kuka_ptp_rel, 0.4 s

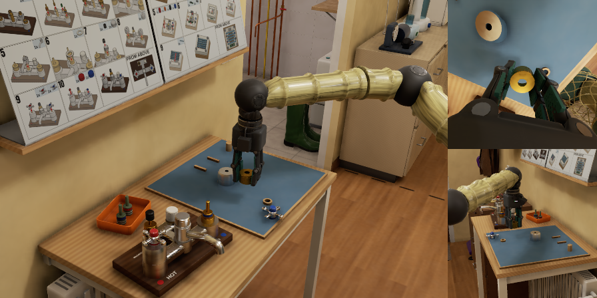R joints 121 54 66 94 108 91 -47, 770 -373 89, 0 0 -100, -99 13 0, 38. Torso joints 460. Base. Camera 577 797 781, 19 -87 -46, -97 -23 3

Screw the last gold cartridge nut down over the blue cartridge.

PTP_REL {A1 -1.33, A2 -6.68, A3 4.29, A4 -3.05, A5 1.89, A6 2.07, A7 -34.62}
GRIP(28.7)
